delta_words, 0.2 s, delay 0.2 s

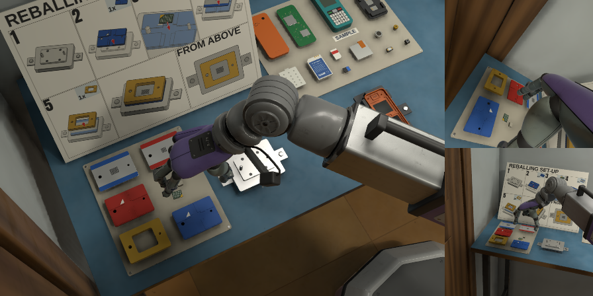R -15 832 318, 0 100 0, -98 1 -20, 84, tips 15 -2 122, 24 97 121, 6 97 123, -8 31 78, -18 33 71. Base. Camera 931, 3 91 42, 100 -4 0

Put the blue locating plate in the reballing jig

R left 2 down 48 near 22 ccw 14 open 1t500500500i500500500m500500500r500500500l501500500 B500500500
